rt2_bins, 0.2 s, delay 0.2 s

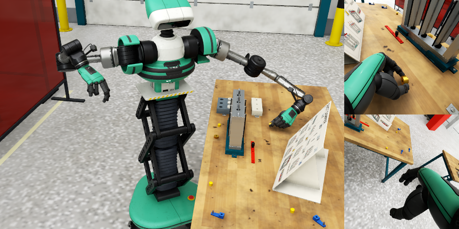R 311 -429 351, -2 -1 -100, 82 57 -2, 68, tips 15 5 124, 24 88 125, 6 88 125, -9 40 66, -21 39 59. L 333 485 26, -51 -48 -71, -69 73 0, 10, tips 15 -29 124, 15 -64 126, 6 -45 63, -10 -43 56, -22 -42 51. Base. Camera 1678 -653 1012, -81 33 -49, 38 93 0

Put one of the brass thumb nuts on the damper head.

0 128 128 128 128 128 128 75 128 128 128 128 128 128 128 128 128 128 128 128 128 128 128 125 129 141 152 104 127 255 128 128 128 128 128 128 128 128 128 128 128 128 128 128 128 128 128 128
